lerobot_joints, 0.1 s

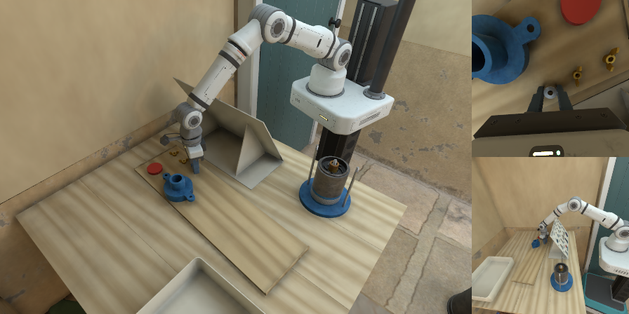R joints -3 58 74 0 48 -165, 721 32 24, 0 1 -100, -21 -98 -1, 26. Torso joints 574. Base. Camera 1021 757 778, -41 -62 -67, -84 55 0
{"j1.pos": -2.6, "j2.pos": 57.9, "j3.pos": 73.7, "j4.pos": 0.4, "j5.pos": 48.2, "j6.pos": -165.3, "grip.pos": 23, "t1.pos": 574.2, "forward.pos": 0.0, "left.pos": 0.0, "turn_left.pos": 0.0}

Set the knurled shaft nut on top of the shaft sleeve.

{"j1.pos": -3.1, "j2.pos": 57.4, "j3.pos": 73.8, "j4.pos": 0.4, "j5.pos": 48.5, "j6.pos": -164.9, "grip.pos": 0, "t1.pos": 574.3, "forward.pos": 0.0, "left.pos": 0.0, "turn_left.pos": 0.0}
